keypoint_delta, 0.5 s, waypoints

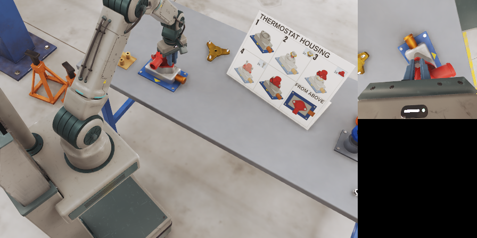R -4 1028 947, 0 100 1, -83 1 -56, 12. Base. Camera 1144, 2 84 54, 100 -2 0

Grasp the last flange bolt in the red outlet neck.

R501501502484501523514501478 B500500500
